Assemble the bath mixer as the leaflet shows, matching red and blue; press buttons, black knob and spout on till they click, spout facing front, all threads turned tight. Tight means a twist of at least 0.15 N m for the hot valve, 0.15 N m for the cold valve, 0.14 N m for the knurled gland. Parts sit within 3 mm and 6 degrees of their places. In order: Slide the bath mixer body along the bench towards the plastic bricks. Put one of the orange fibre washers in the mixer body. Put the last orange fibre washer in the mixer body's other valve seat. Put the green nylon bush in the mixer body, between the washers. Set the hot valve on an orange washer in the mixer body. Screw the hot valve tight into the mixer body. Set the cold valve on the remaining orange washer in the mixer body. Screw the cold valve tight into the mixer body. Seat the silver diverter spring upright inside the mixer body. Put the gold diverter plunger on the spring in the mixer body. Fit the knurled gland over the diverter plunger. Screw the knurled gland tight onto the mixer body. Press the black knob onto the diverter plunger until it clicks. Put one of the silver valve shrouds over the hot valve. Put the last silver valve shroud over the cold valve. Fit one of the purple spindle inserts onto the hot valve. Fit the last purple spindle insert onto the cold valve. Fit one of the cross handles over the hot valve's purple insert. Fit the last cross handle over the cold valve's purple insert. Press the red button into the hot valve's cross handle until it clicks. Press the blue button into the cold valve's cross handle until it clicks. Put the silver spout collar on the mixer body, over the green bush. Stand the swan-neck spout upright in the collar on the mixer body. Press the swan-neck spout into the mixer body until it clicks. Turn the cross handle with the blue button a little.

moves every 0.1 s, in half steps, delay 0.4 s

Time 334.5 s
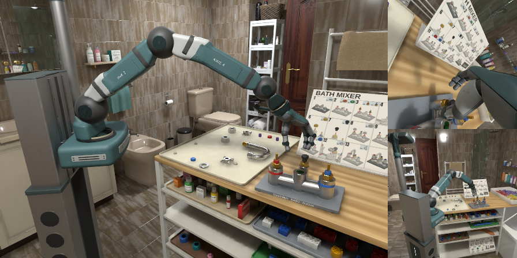C518 R586586461506597477597500523055t515512624i524581625m506582625e476496469

R467514611506490503500
R467512609506490503500
R469512609506488503500
R469512609506488503500
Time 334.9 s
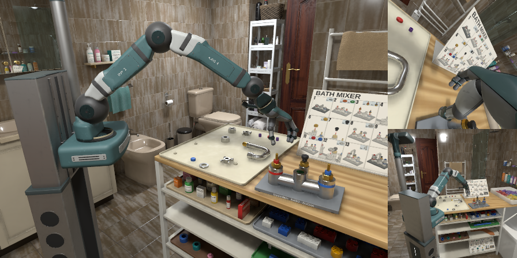C518 R579588483507598481595499530055t515512624i524581625m506582625e473493477

R467512611506488503500
R467512611506490503500
R467514611506490503500
R467514609506488503500
